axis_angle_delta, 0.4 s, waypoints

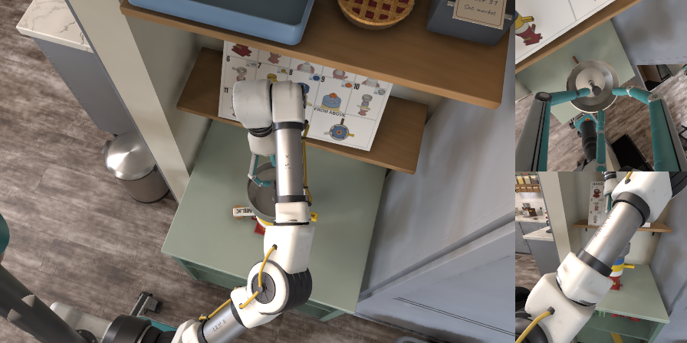R 575 -317 452, -8 -24 -97, -87 -46 19, 50, tips 0 -31 199, 27 16 199, -27 16 200. Base. Camera 171 -391 1474, 36 11 -93, 30 -96 0

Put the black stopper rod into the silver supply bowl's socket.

position: 0.1 -0.1 0.8; rotation: -0.85 -0.52 0.11 0.1; gripper: 5.0; thumb: 0.0 0.0 0.0; index: 0.0 0.0 0.0; middle: 0.1 0.0 0.0
base: 0.0 0.0 0.0
